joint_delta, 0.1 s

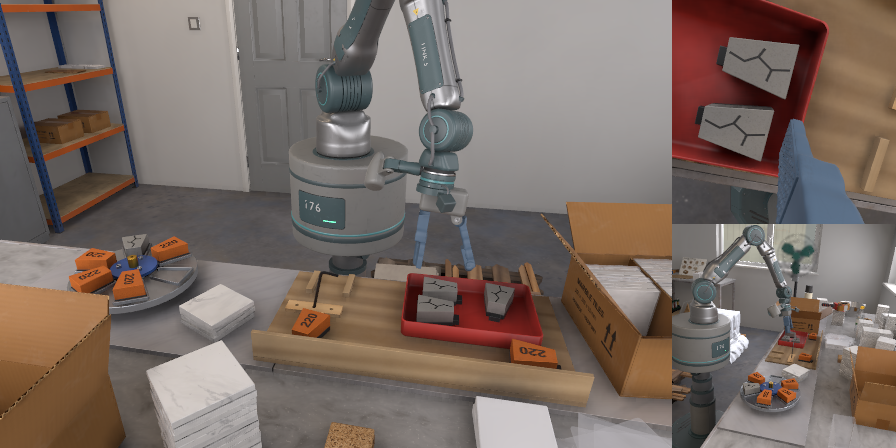R joints -51 36 116 -29 23 -119, 389 369 905, 22 -3 -97, 27 -96 9, 78. Torso joints 229. Base. Camera 1157 610 1353, -79 -44 -42, -49 87 -1

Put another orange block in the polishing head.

R533502460704559278500 B500500500
